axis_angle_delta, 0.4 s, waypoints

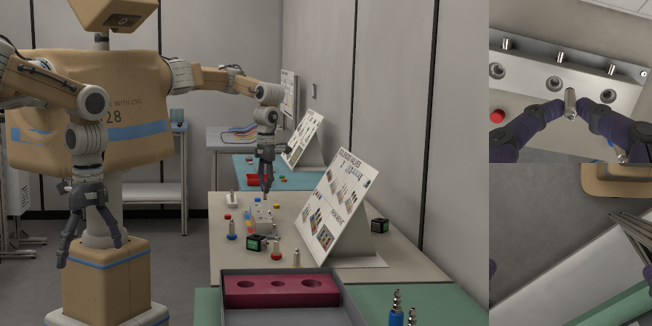R 298 -302 1018, 1 0 -100, 0 100 0, 126, tips 0 -74 146, 0 74 147. L 196 515 984, 0 -1 -100, 82 -57 1, 7, tips 0 12 146, 0 -11 146. Base. Camera 1217 -1086 1426, -56 81 -19, 82 57 1

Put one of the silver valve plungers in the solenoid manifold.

right position: 0.0 0.0 0.0; index: 0.0 0.0 0.0
left position: -6.2 5.8 -1.2; rotation: 0.13 -0.04 0.99 4.2; gripper: 0.0; thumb: 0.0 -1.1 -0.4; index: 0.0 1.4 -0.6
base: 0.0 0.0 0.0
